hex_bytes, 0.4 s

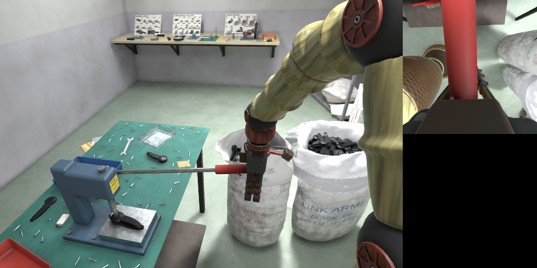R 136 579 575, -1 100 3, 22 -3 97, 18. Base. Camera 1532, -2 53 85, 100 4 0

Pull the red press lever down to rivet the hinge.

80082980E7B4808803DE0800800800
